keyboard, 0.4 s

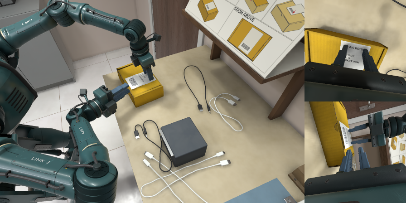R -144 530 532, 70 7 71, 5 -100 5, 18. L -59 547 632, 13 99 6, 44 0 -90, 40. Base. Camera 624, -6 75 66, 100 8 0

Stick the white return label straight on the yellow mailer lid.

R> d52 r12 s62 z12 L> a29 r12 s15
